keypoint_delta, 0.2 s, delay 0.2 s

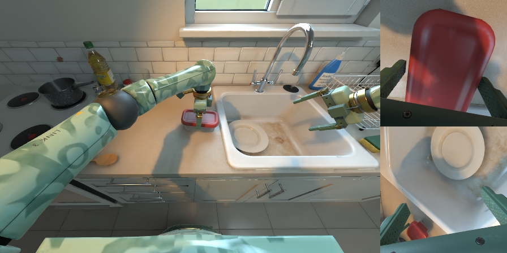R 440 335 349, -35 82 46, 51 57 -64, 110. L 43 416 417, 0 100 -1, 12 0 99, 110. Camera 1390, 0 76 65, 100 0 0

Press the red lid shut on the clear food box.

R500500500 L500485501500500499500499499
